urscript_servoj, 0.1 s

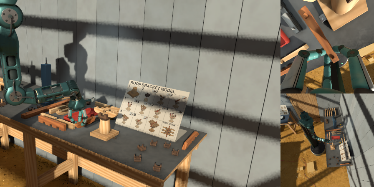R joints -18 -5 104 37 -71 119, 372 166 85, 8 8 -99, -27 -96 -10, 17, tips 0 -13 150, 22 13 153, -10 6 150. Torso joints 752. Base. Camera 342 -1267 696, 24 93 -29, 97 -23 7
servoj([-0.3090, -0.0949, 1.8156, 0.6448, -1.2431, 2.0786])
rq_move(226)
set_thumb([0.000, -0.013, 0.150])
set_index([0.022, 0.013, 0.153])
set_middle([-0.010, 0.006, 0.150])
set_torso([0.752])
set_base([0.000, 0.000, 0.0000])

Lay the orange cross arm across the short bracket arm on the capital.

servoj([-0.3271, -0.1005, 1.8917, 0.6235, -1.3010, 2.1346])
rq_move(252)
set_thumb([0.000, -0.008, 0.147])
set_index([0.005, 0.003, 0.145])
set_middle([-0.001, 0.001, 0.144])
set_base([0.000, 0.000, -0.0001])
